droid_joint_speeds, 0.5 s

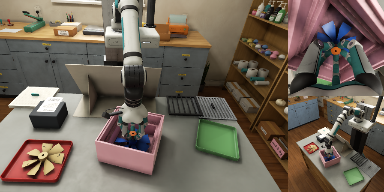R joints -1 58 71 0 50 -140, 720 12 81, 0 0 -100, -78 63 0, 24, tips 0 -21 146, 19 -7 146, 12 15 146, -12 16 146, -20 -6 146. Torso joints 804. Base. Camera 1216 -32 599, -82 13 -56, 13 99 5

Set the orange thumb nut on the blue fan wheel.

[0.00, 0.03, 0.00, 0.00, -0.03, 0.00, 0.94, 0.000, 0.000, 0.000, 0.000, 0.000, 0.000, 0.000, 0.000, 0.000, 0.000, 0.000, 0.000, 0.000, 0.000, 0.000, 0.000, 0.000, 0.000, 0.000]
